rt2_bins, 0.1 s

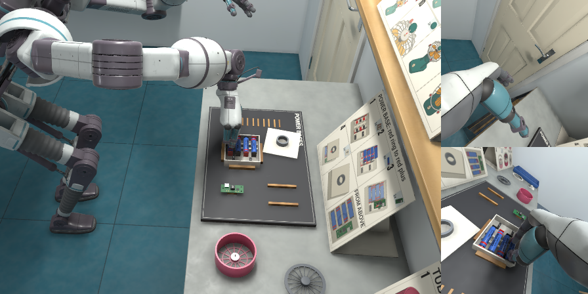R 708 -398 62, 1 -1 -100, -14 -99 1, 9, tips 22 37 153, 23 78 155, 9 54 93. L 796 83 250, 55 -70 -46, -59 -72 37, 119, tips 21 14 152, 30 -130 154, 6 -130 154. Base. Camera 521 -1450 1131, 10 69 -72, 99 -10 4

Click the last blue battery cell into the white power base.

0 128 128 128 128 128 128 255 128 129 128 128 127 128 128 128 128 128 128 128 128 128 128 0 128 128 128 128 128 128 128 128 128 128 128 128
